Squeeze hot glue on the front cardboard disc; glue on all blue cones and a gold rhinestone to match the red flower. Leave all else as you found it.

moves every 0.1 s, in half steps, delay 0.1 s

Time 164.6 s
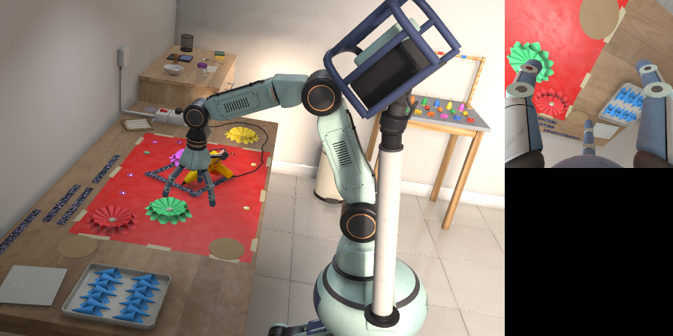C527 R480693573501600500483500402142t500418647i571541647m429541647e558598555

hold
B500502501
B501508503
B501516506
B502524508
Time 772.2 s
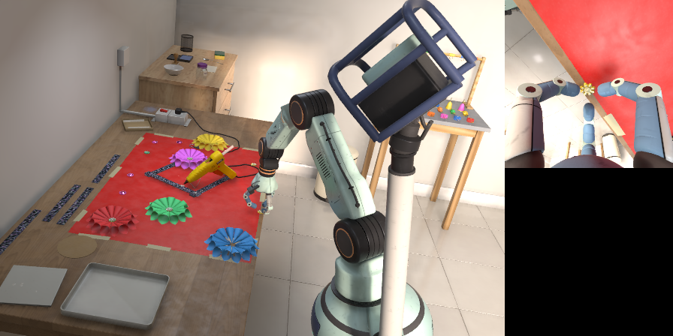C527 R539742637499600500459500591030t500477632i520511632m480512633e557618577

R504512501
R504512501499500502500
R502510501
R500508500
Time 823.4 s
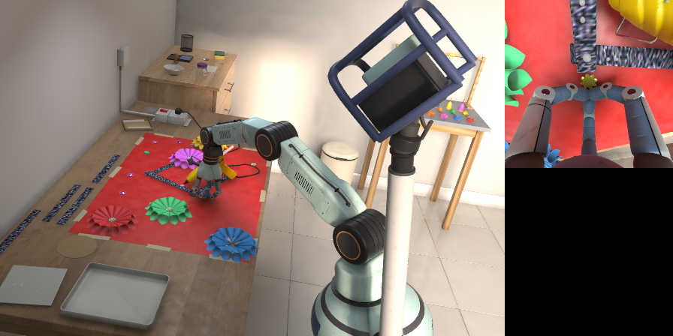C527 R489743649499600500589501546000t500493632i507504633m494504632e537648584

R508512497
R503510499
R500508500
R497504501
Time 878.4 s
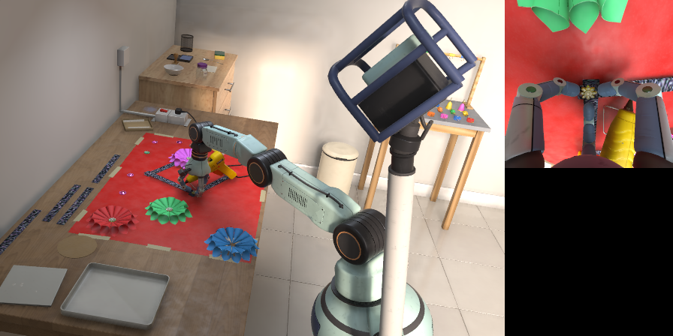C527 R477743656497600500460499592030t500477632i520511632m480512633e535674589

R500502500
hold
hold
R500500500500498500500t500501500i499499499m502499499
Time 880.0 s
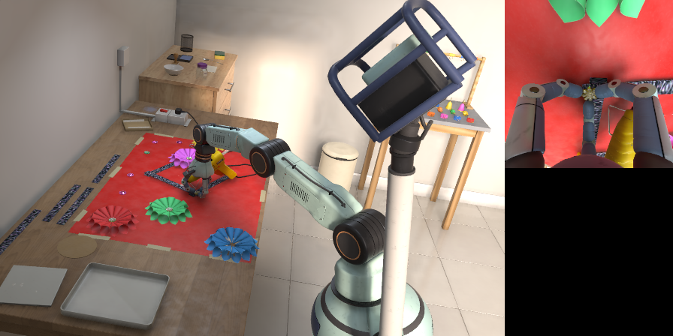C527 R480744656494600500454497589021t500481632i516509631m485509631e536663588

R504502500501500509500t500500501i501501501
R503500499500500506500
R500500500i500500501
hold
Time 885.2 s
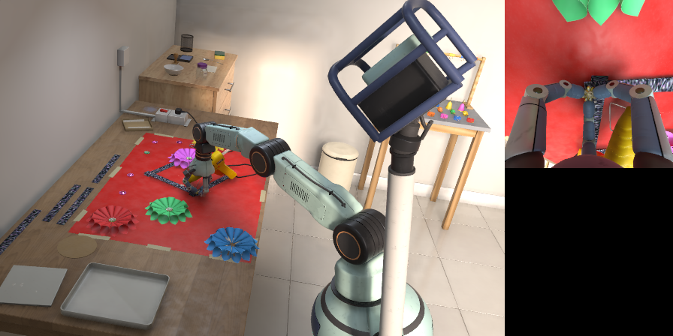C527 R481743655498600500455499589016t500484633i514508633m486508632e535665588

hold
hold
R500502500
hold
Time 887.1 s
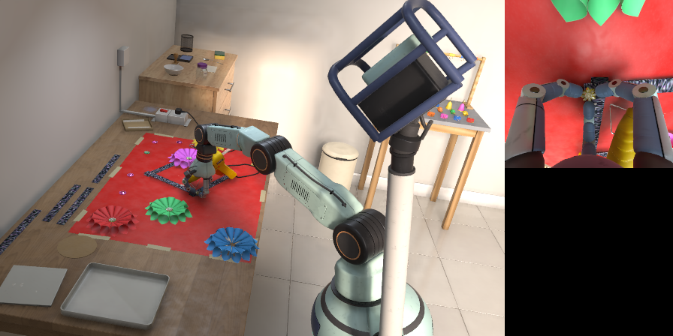C527 R480744655493600500455497589022t500481632i517510633m483510632e536660588

R502502501501500507500
R500502500
R500502500
hold
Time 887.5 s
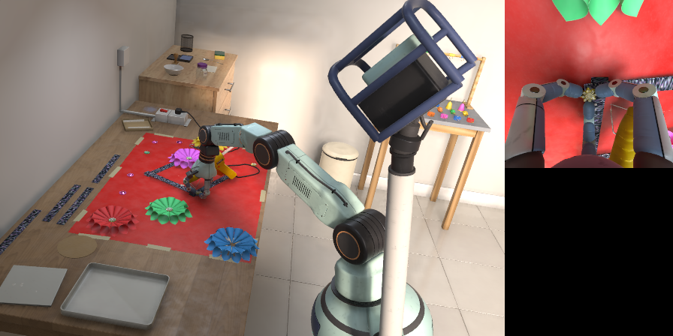C527 R481744656489599501455494589022t500481632i517510632m483510632e537657588

hold
R500502500
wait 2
R498500499499500493500t500505500i496498500m504498500
R498500499498500488500
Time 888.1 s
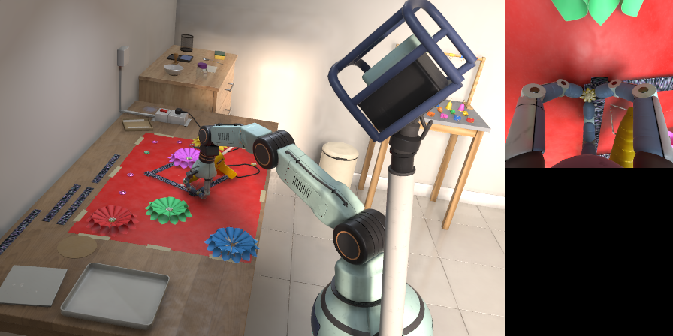C527 R481744656491600501455495589021t500482632i516509632m484510632e537659588

Rt500505500i496498500m504498500
Rt500500499i500499500m500499500
Rt500502498i497498498m502498498
Ri496498497m503498498
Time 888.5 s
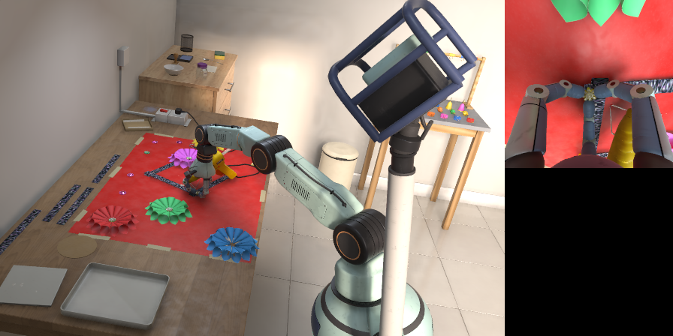C527 R480744655494600500455497589017t500484632i515508632m486508632e536662588

Rt500503499i496498498
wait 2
R500500500501500498500
R500500500500500496500
R499498502500500494500
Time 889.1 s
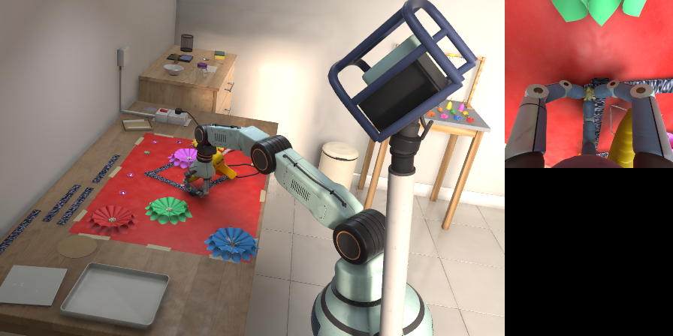C527 R480744655496600500455498589016t500485633i514509632m486508632e536663588

R499498502
R500496500
R501494498
R500494500
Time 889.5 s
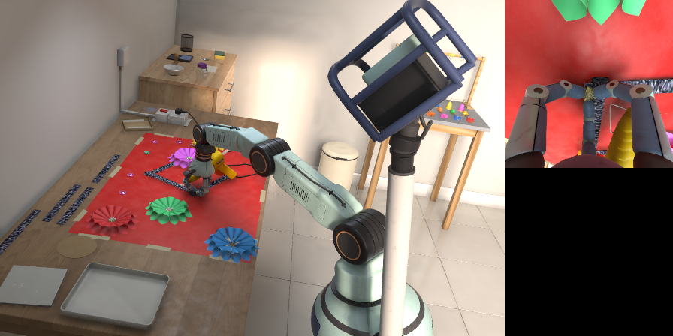C527 R481743655498600501455498589016t500485633i514508632m486508632e535664588

R500494500
R500496500
hold
hold
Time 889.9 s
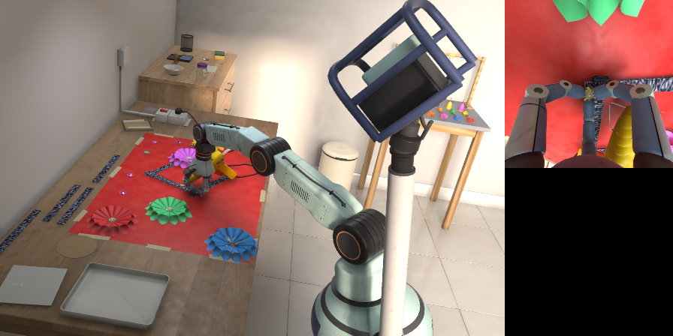C527 R481742655498600501455498589016t500485633i514508632m486508632e535664588

hold
Ri497497498m504499498
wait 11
R500502500
hold
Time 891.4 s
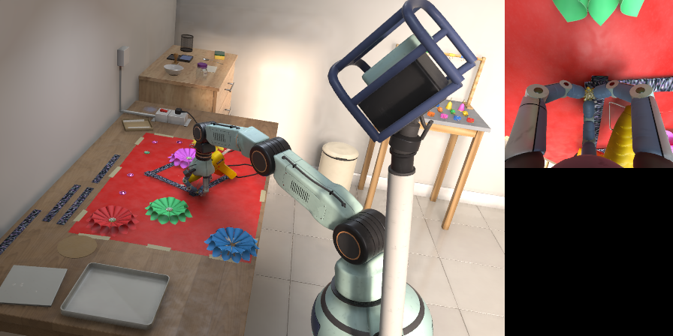C527 R481742655497600501455498589016t500485633i514508632m486508632e535664588

hold
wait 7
R500502500
hold
hold
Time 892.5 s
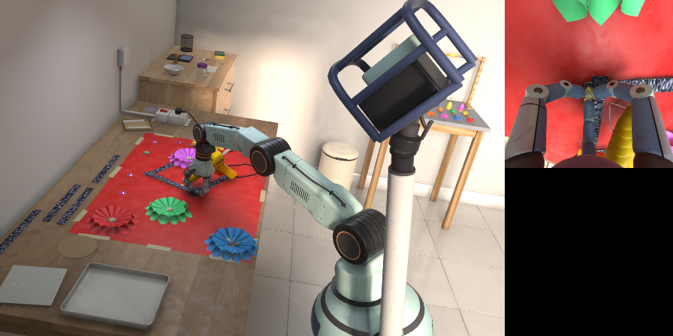C527 R481743655497600501455498589016t500485633i514508632m486508632e535664588

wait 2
R500502500
R500504500t500502498m503500499
R500504500
R500504500
hold
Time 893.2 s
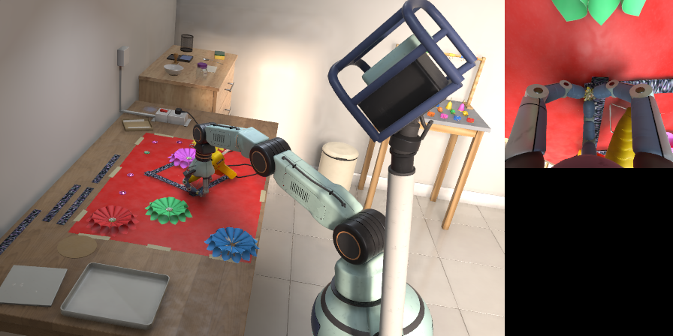C527 R481743656497600501455498589016t500485632i514507632m486508633e535664588

hold
Rt500501499i497499498
hold
hold
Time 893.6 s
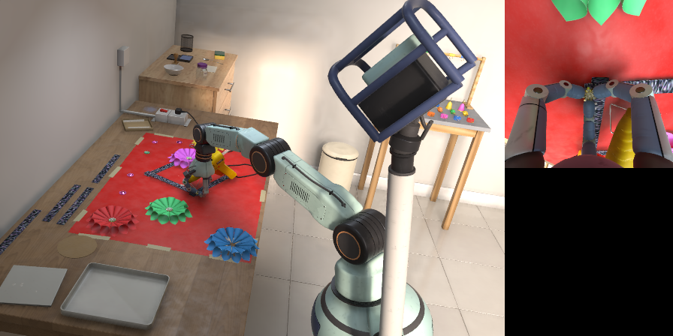C527 R481744656497600501455498589016t500484632i514507632m486508633e535664588

Ri499499499m501500499
Rt500501500i500499500m501500500
Rt500498500i502501500m498501500
Rt500495500i504502500m496502500
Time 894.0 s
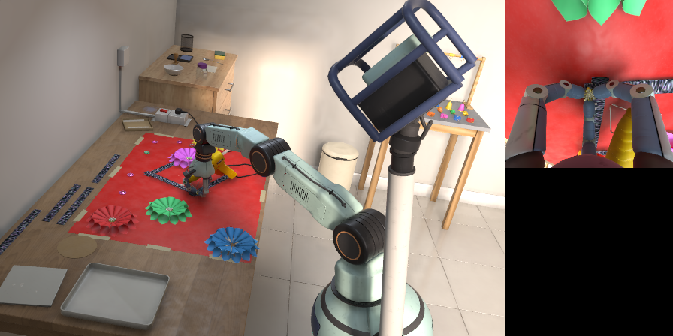C527 R481744656497600501455498589016t500484632i515507632m486508633e535664588

Rt500492501i506504501m494504500
Rt500494500i504503501m495503500
Rt500497500
Rm499500500
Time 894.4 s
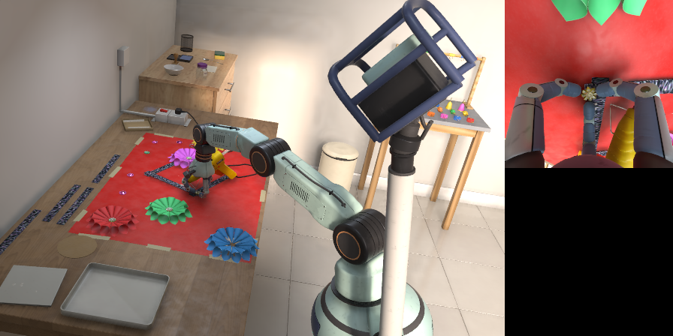C527 R481744656497600501455498589029t500477633i519511632m481512633e535664588

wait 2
R500498500
R500494500
R500488500
R500482500
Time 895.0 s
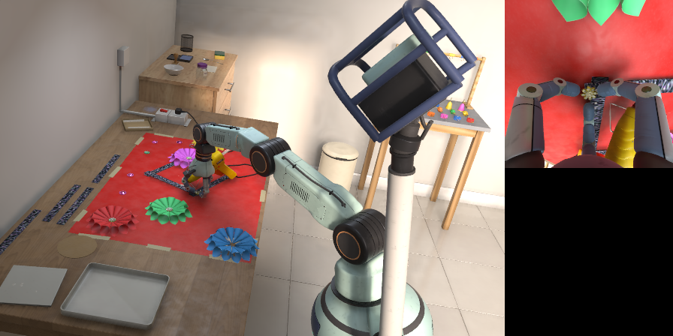C527 R481743655498600500455498589029t500477633i519511633m480511633e535664588

R500478500
R500474500
R500478500
hold
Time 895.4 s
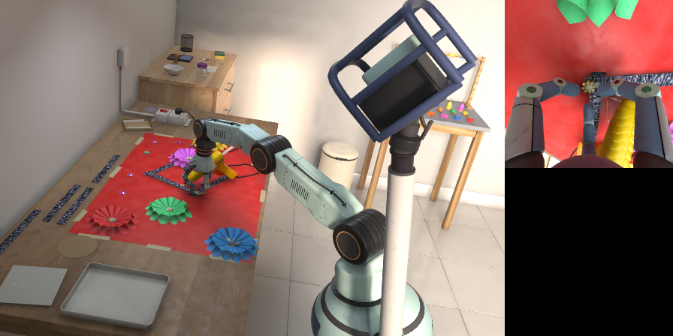C527 R480737655497600501455498589029t500477633i519511633m480511633e536661588

hold
hold
R500492494t500490501i510506503m490506503
R501480487t500486508i520512514m480511514
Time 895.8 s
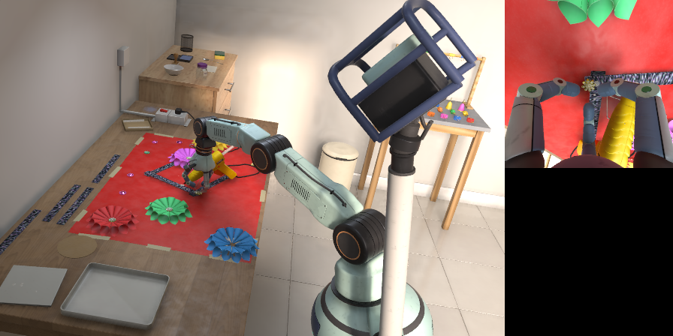C527 R481737655498600500455498589032t500475633i521512633m479512633e536660587

R500456472t500469514i530518514m471517514
R502438458t500465512i530518509m470517509
R504430446500508500500t500461506i534520502m466520502
R505438438497516501500t500469501
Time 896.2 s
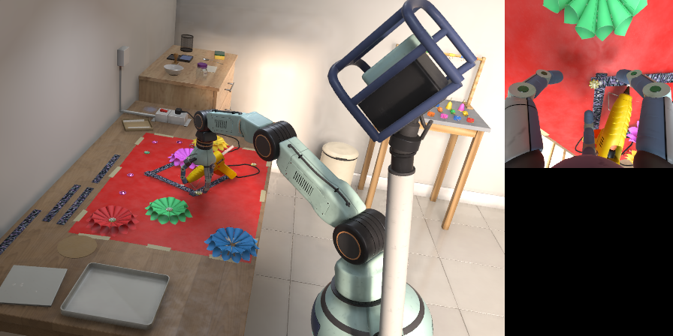C527 R481725647497600501457498590111t500437647i555532647m445532647e537643580

R504456424496524505500
R505476418497528507500
R505488412495532507500t500497499
R505496412493534506500t500499499
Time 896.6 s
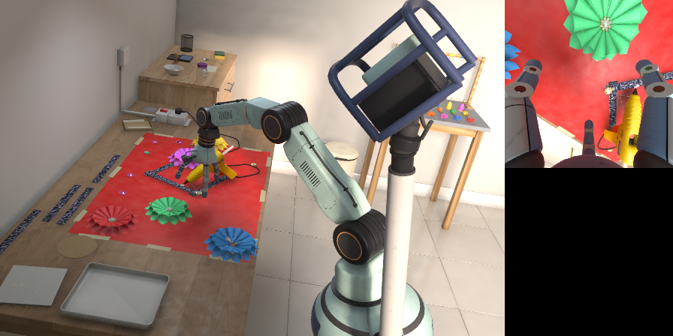C527 R482718629492600500476498597142t500418647i571541646m429541646e540624568

R506500410493536508500t500501500
R506502410494536509500t500501500
R506502410493536508500
R505500412493536508500
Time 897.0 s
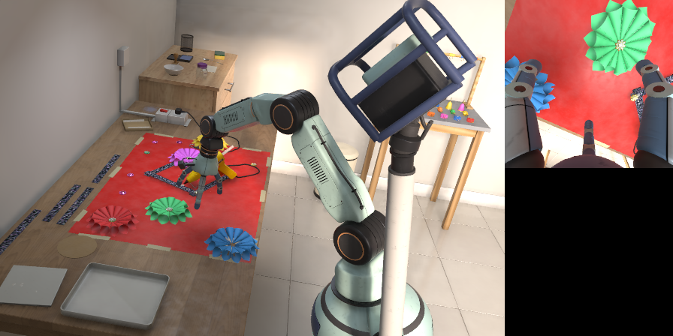C527 R483719609486599499504502600142t500418646i571541646m429541646e544613556

R505500412491534505500
R507500412491530505500
R505500412493528506500
R506500410493524506500
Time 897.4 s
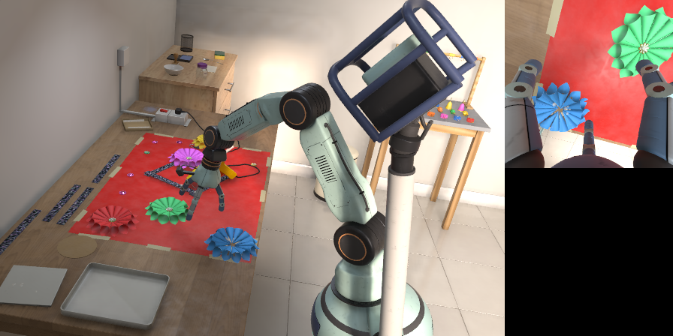C527 R484718589481598498528507596142t500418646i571541646m429541646e549605545

R504506413495514502500
R504510426497506501500
R501514453
R501514481
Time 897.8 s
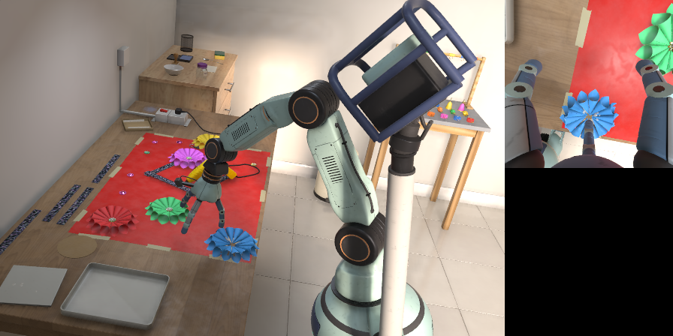C527 R484720574479598498535509593142t500418646i571541646m429541646e551601538

R501510496498500499500
hold
hold
R498512499
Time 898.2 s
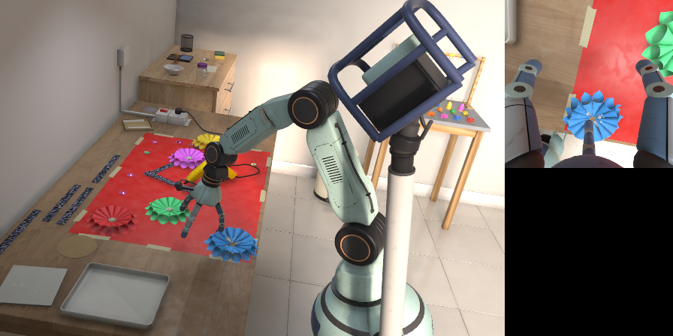C527 R484722573479598497535510593142t500418646i571541646m429541646e551602538

R498528499
R498540499
R499546497498500499500
R499536497
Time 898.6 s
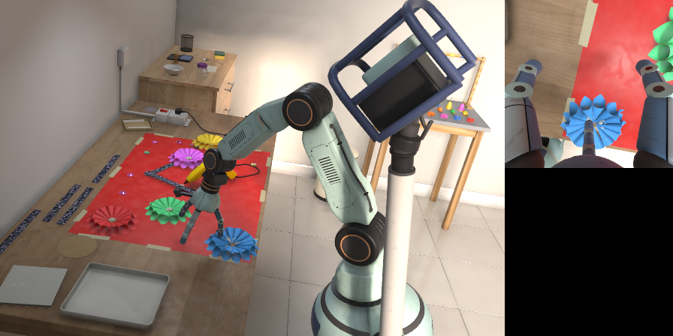C527 R484730573480598497535511593142t500418646i571541646m429541646e547605541

R498524499
R496510499
R496502499
R494500498
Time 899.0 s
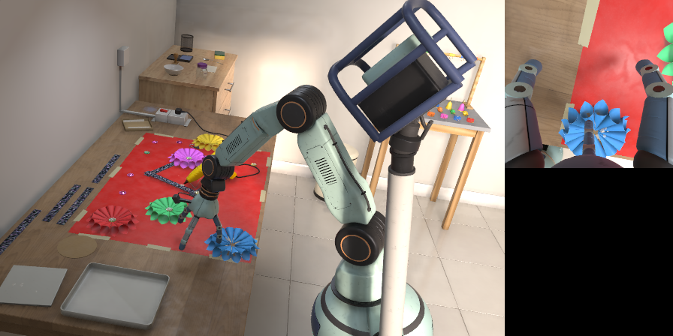C527 R484733573480598496535511593142t500418646i571541646m429541646e545606542

R494500498
hold
hold
hold
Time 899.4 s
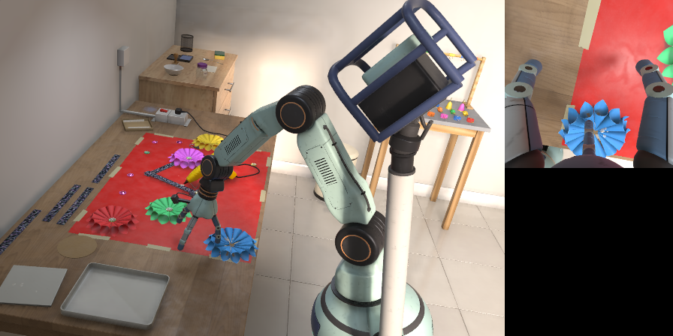C527 R483733572480598496535511593142t500418646i571541646m429541646e544607542

R500494500
R503488499
R515482489
R530480480
R538486474
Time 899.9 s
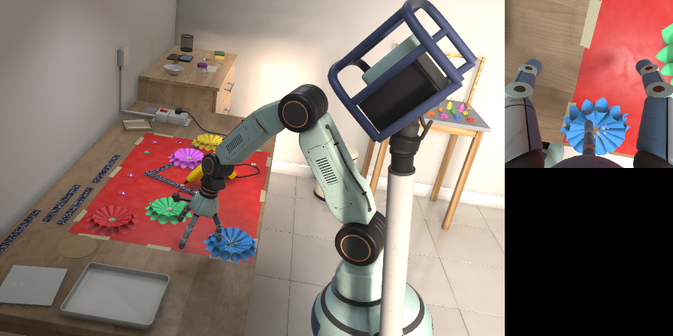C527 R485730571479598496535511593142t500418646i571541646m429541646e548603539

R538494474
R527500481
R515502489
hold
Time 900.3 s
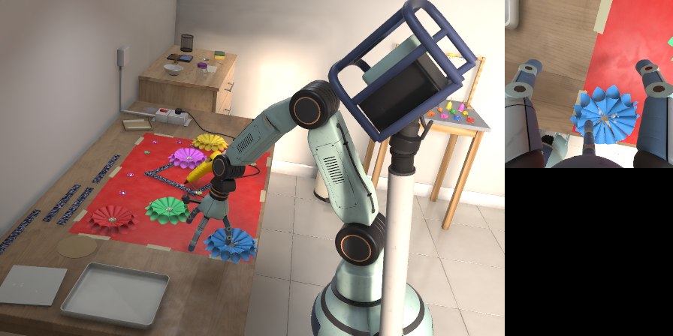C527 R492728566479598497535511593142t500418646i571541646m429541646e552601537

hold
hold
R500510500
R500518500
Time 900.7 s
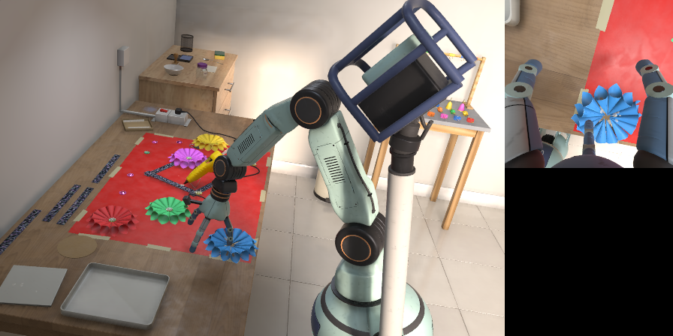C527 R492729566480598496535511593142t500418646i571541646m429541646e551601537

R500520500
R500516500
R499508497
R500502496
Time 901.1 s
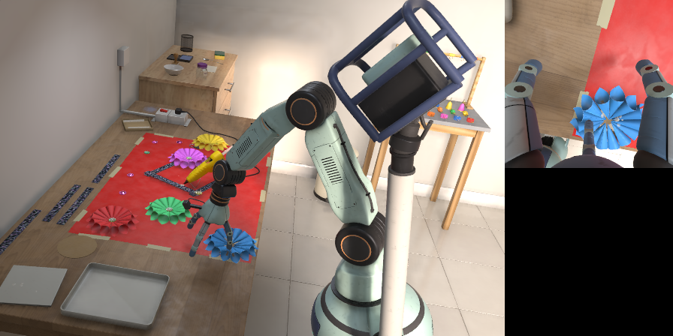C527 R492733566480598496535511593142t500418646i571541646m429541646e549602538

R500500496
R498500495
hold
hold
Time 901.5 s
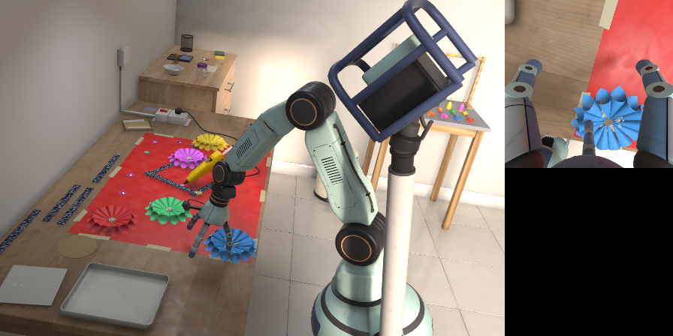C527 R492733565480598496535511593142t500418646i571541646m429541646e549602538

hold
R500492500
R499482502
R491466512
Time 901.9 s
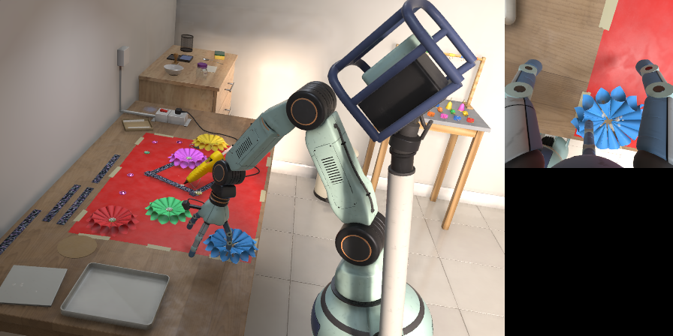C527 R492731565479598496535511593142t500418646i571541646m429541646e551601537

R480456524
R469460535
R466470538
R476482529
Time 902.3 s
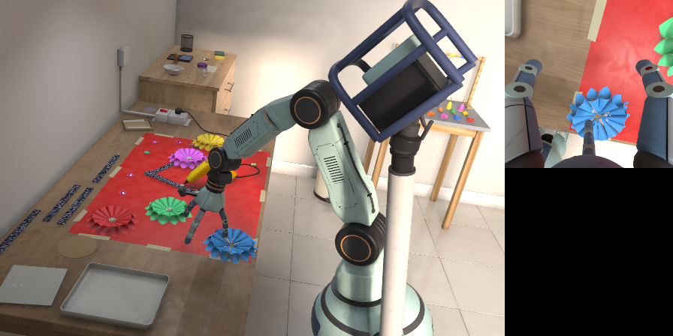C527 R486722572480598496535511593142t500418646i571541646m429541646e551601538

R488492515
R495496507
hold
hold
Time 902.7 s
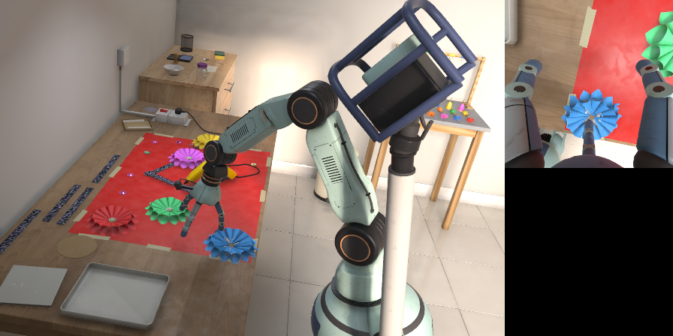C527 R484721574480598496535511593142t500418646i571541646m429541646e551602539

hold
Rt500499499i506503497m501499500
Rt500500499m506496503
Rt500501500
Rt500502501i503502499m506496503
Rt500503501i502501499m506496502
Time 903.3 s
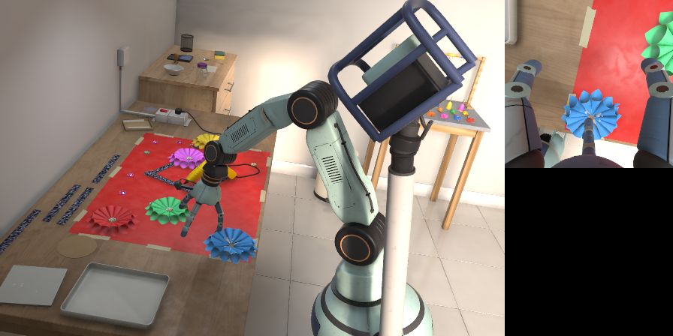C527 R484721574480598496535511593142t500419646i577544643m434538649e551602539

Rm506496502
Rt500501500m507497502
Rt500501500m507497502
Rm507497502
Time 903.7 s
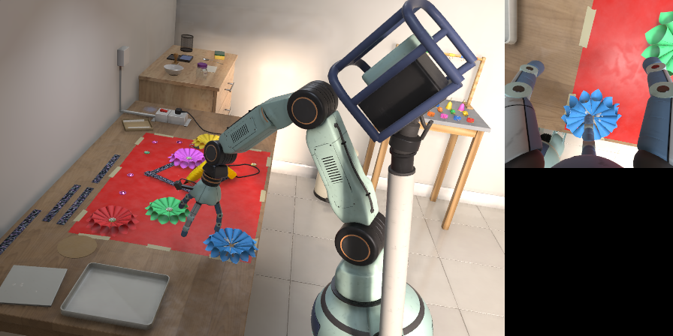C527 R484721574480598496535511593141t500421647i578545643m441534651e551602539

Rt500502501m506496502
Rm506496501
Rt500502500m506496501
R499498504502498501500t500501500m506496501
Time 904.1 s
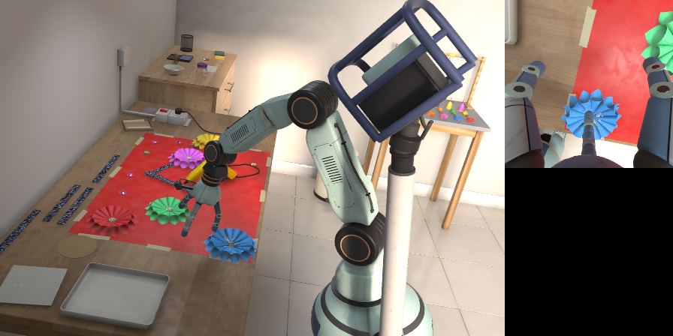C527 R484721574480598496535511593134t500423647i578545643m449530653e551602539

R494494519510494502500m506496501
R489488545519490506500t500502501m507496501
R471480583535486514500t500502500m507496500
R455472613549484522500t500502500m506497500
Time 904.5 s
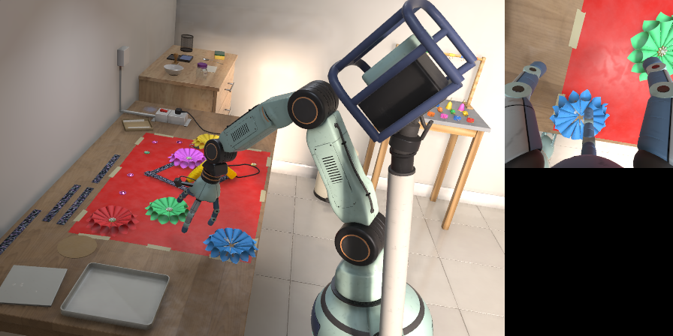C527 R481719584474596509528498596128t500425648i578545643m456525654e551602539

R442466625552490531500t500501500m505497500
R438466628547502538500t500502500m504498500
R445484637545510539500t500503501m504498500
R455504639545512537500
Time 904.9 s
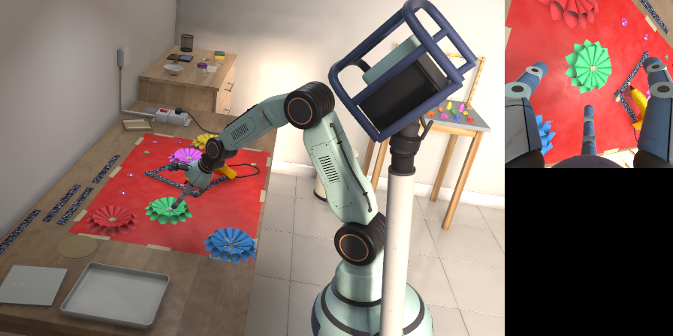C527 R468712613453578541531471591122t500427648i578545643m461523654e547606545

R466506633549506533500t500503500
R475498617558494523500t500501500m501499499
R477486585569474500500t500501500
R474478554580460478500t500502500m501499499
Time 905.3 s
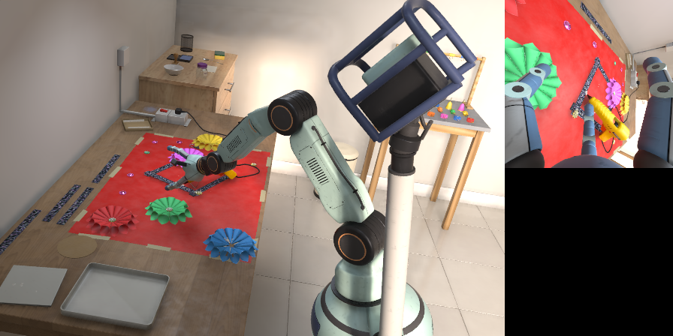C527 R461711639440549563531441574119t500430648i578545643m463521653e540616556

R477478536582456466500t500502500m502499499
R489488534579462465500m503499499
R519506549565478477500t500502500m503499499
R553526566548494493500t500502500m503498499
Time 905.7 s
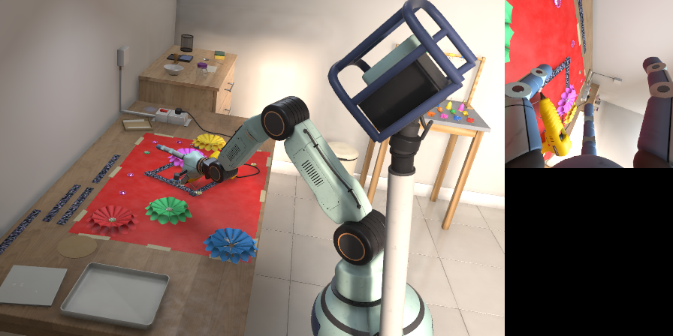C527 R460708648431527568497406534115t500432648i578545643m466520652e538623564

R586540575525508503500t500502500
R608544575503518508500t500502500m502498499
R619544569494522509500t500502500m502499499
R623544564492524510500t500502500m502499499
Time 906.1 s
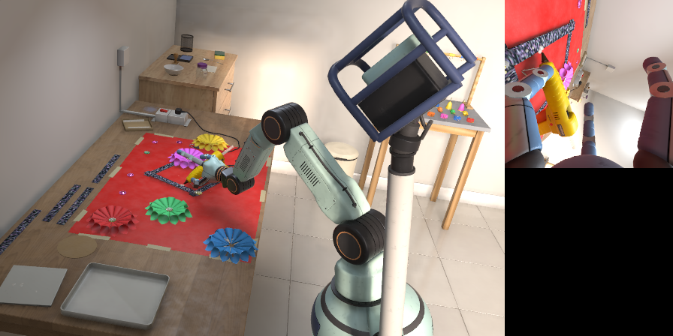C527 R482717664438518576503403525112t500435648i578545643m468518651e541631576

R620542556491524512500t500502500m502499499
R611538544492522510500t500502500m502499499
R586528532494516509500m502499499
R553518519496510505500t500502500m502499499
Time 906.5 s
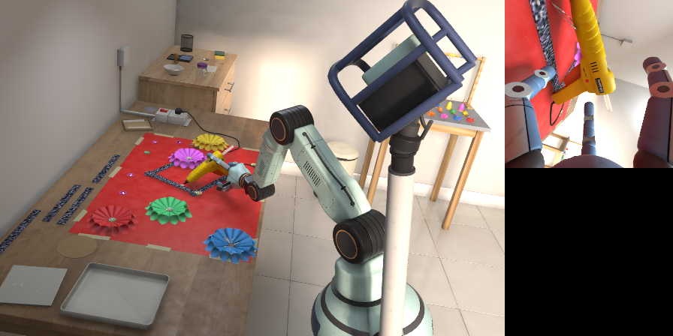C527 R506725674448518584514406530108t500437648i578545643m471517650e547635584

R525508508497506503500m502499499
Rm502499499
R500500500t500501500m502499499
Rm502499499
Rt500501500m502499499
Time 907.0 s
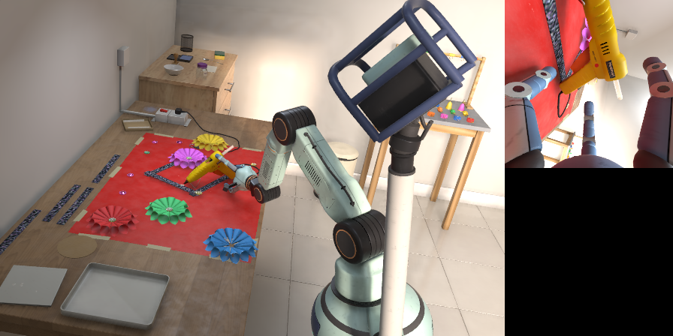C527 R509726675450519585517406531104t500439648i578545643m474515648e548635585

R500500500m502499499
Rt500501499m502499499
Rt500501499
Rt500502499
Rt500503500
Rt500503500
Rt500503500
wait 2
R495502507
R490504515
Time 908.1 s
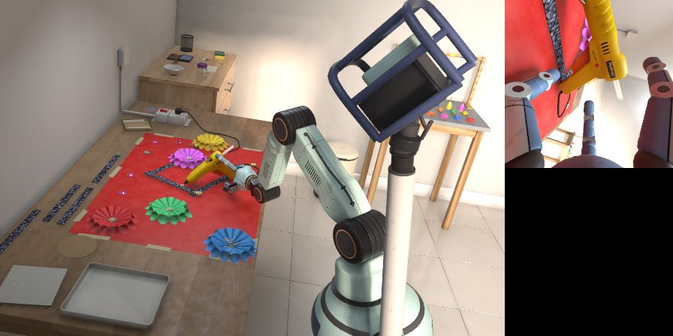C527 R509726676450519585516406531100t500444647i578545643m475514647e548636585

R480508529
R473508541
R468508548
R471504545
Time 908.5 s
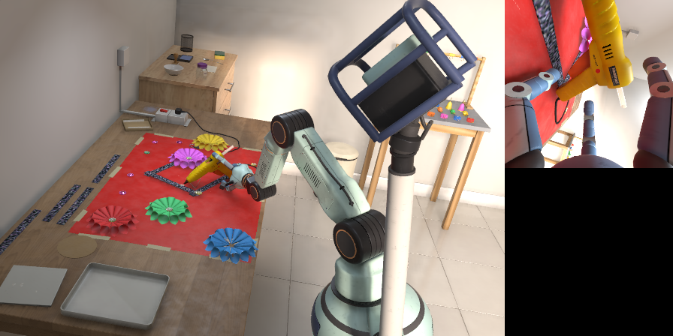C527 R504728683450519585516406531100t500444647i578545643m475514647e547641588

R481502531
R489500517
hold
R499500502
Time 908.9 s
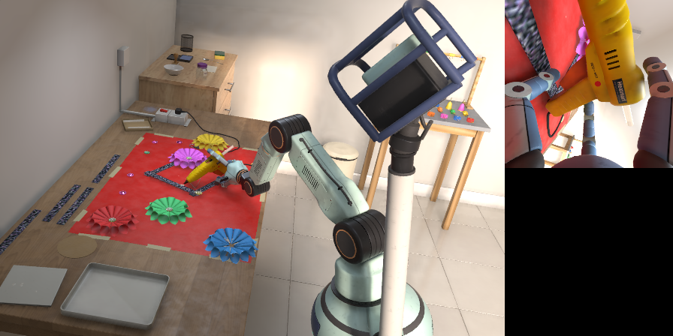C527 R500728689450519585517406531100t500444647i578545643m475514647e547644589

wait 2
Rt500502500i489494504m491505495
Rm491505494
Ri490494503
Rt500502500i494496501m497501495
